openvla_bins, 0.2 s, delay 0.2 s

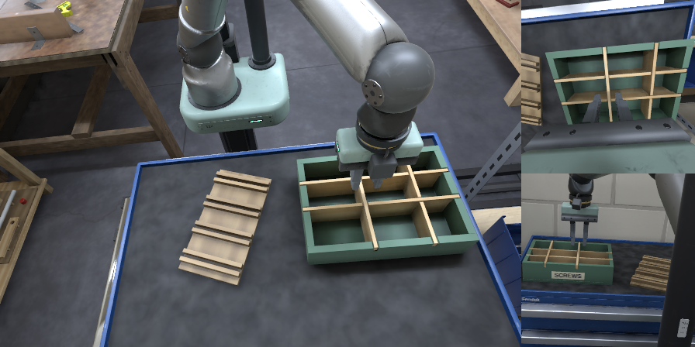R 181 13 554, 12 54 83, 99 -10 -8, 26. Camera 596, -12 -54 -83

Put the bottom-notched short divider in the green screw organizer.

126 121 118 128 128 128 60
